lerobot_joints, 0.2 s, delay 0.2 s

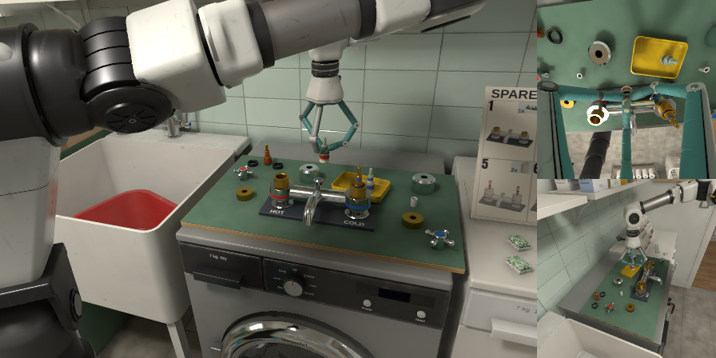R joints 43 107 -58 98 -79 73 -25, 324 -588 969, 0 1 -100, -95 -32 0, 10, tips 0 -10 167, 10 5 167, -10 6 167. Torso joints 393. Base. Camera -461 -253 1383, 85 -21 -48, -27 -96 -6
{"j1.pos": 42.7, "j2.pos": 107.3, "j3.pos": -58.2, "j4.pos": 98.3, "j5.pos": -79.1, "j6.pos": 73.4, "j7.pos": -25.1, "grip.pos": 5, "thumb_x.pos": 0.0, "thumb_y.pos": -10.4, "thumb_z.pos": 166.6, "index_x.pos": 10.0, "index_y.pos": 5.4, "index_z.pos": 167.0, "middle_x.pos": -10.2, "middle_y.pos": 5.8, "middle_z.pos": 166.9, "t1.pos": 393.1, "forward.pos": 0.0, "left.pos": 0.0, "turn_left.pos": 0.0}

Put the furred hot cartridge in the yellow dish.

{"j1.pos": 41.5, "j2.pos": 102.7, "j3.pos": -62.5, "j4.pos": 83.9, "j5.pos": -77.9, "j6.pos": 69.9, "j7.pos": -37.2, "grip.pos": 0, "thumb_x.pos": 0.0, "thumb_y.pos": -6.8, "thumb_z.pos": 164.8, "index_x.pos": 5.1, "index_y.pos": 3.0, "index_z.pos": 164.2, "middle_x.pos": -5.1, "middle_y.pos": 3.2, "middle_z.pos": 164.1, "t1.pos": 393.3, "forward.pos": 0.0, "left.pos": 0.0, "turn_left.pos": 0.0}
